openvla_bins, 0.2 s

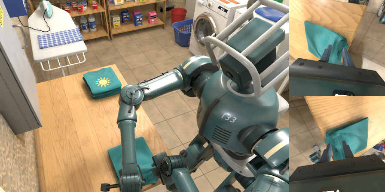R -64 348 880, -10 35 93, -36 -89 29, 35. L 51 311 920, -25 39 89, 38 88 -28, 35. Base. Camera 928, 0 -74 -68

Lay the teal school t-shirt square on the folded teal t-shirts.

126 126 130 111 132 124 85 127 126 131 111 135 124 86 128 128 128
